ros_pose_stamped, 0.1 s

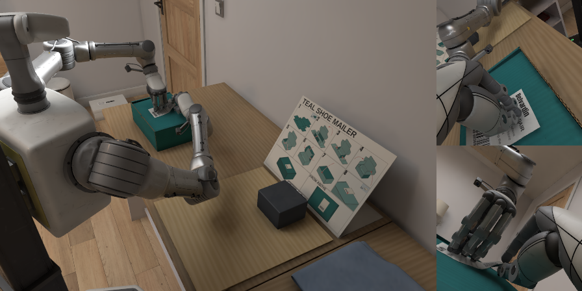R 704 238 129, 32 82 -48, 17 44 88, 0, tips 17 39 134, 18 58 135, 7 48 68, -11 47 60. L 651 293 112, 0 -1 -100, 35 94 -1, 0, tips 18 -48 133, 25 -54 135, 5 -49 132, -11 -54 131. Base. Camera -235 -761 857, 64 51 -57, 62 -78 0
right_pose: {position: {x: 0.7041, y: 0.2379, z: 0.1289}, orientation: {x: 0.161, y: 0.844, z: 0.502, w: 0.097}}
right_gripper: {position: 0.0000}
right_thumb: {thumb_x: 0.0166, thumb_y: 0.0390, thumb_z: 0.1344}
right_index: {index_x: 0.0185, index_y: 0.0581, index_z: 0.1349}
right_middle: {middle_x: 0.0068, middle_y: 0.0483, middle_z: 0.0680}
right_ring: {ring_x: -0.0108, ring_y: 0.0469, ring_z: 0.0603}
left_pose: {position: {x: 0.6515, y: 0.2931, z: 0.1120}, orientation: {x: 0.178, y: 0.984, z: -0.004, w: 0.002}}
left_gripper: {position: 0.0000}
left_thumb: {thumb_x: 0.0183, thumb_y: -0.0484, thumb_z: 0.1331}
left_index: {index_x: 0.0255, index_y: -0.0544, index_z: 0.1353}
left_middle: {middle_x: 0.0051, middle_y: -0.0487, middle_z: 0.1318}
left_ring: {ring_x: -0.0114, ring_y: -0.0540, ring_z: 0.1306}
base: {forward: 0.0000, left: 0.0000, turn_left: 0.000}

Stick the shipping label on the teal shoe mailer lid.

right_pose: {position: {x: 0.7026, y: 0.2316, z: 0.1283}, orientation: {x: 0.161, y: 0.844, z: 0.502, w: 0.096}}
right_gripper: {position: 0.0092}
right_thumb: {thumb_x: 0.0146, thumb_y: 0.0290, thumb_z: 0.1334}
right_index: {index_x: 0.0165, index_y: 0.0691, index_z: 0.1349}
right_middle: {middle_x: 0.0069, middle_y: 0.0453, middle_z: 0.0730}
right_ring: {ring_x: -0.0109, ring_y: 0.0439, ring_z: 0.0663}
left_pose: {position: {x: 0.6511, y: 0.2948, z: 0.1008}, orientation: {x: 0.178, y: 0.984, z: 0.000, w: 0.000}}
left_gripper: {position: 0.0006}
left_thumb: {thumb_x: 0.0215, thumb_y: -0.0782, thumb_z: 0.1169}
left_index: {index_x: 0.0205, index_y: -0.0362, index_z: 0.1260}
left_middle: {middle_x: 0.0052, middle_y: -0.0452, middle_z: 0.1297}
left_ring: {ring_x: -0.0115, ring_y: -0.0553, ring_z: 0.1314}
base: {forward: 0.0000, left: 0.0002, turn_left: 0.000}
